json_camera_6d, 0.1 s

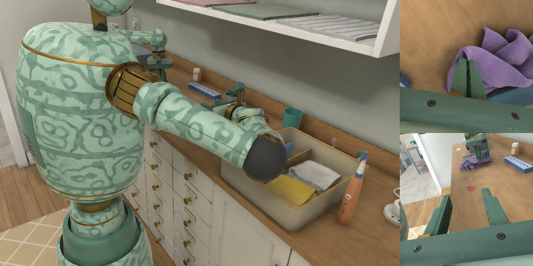R 37 -98 1048, -52 -31 79, 85 -24 47, 46. L -187 -254 1529, 4 87 48, -99 -4 16, 3. Base. Camera 600, 3 -87 -49
{"right": {"position": [0.037, -0.098, 1.048], "rotation": [-0.050, -0.920, -0.390, 0.851, -0.244, 0.466], "gripper": 0.046}, "left": {"position": [-0.187, -0.254, 1.529], "rotation": [-0.157, 0.485, -0.860, -0.987, -0.041, 0.157], "gripper": 0.003}, "base": [0.000, 0.000, 0.000]}

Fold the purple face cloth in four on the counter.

{"right": {"position": [0.037, -0.098, 1.048], "rotation": [-0.050, -0.920, -0.390, 0.851, -0.244, 0.465], "gripper": 0.046}, "left": {"position": [-0.186, -0.260, 1.518], "rotation": [-0.217, 0.474, -0.854, -0.976, -0.077, 0.205], "gripper": 0.003}, "base": [0.000, 0.000, 0.000]}
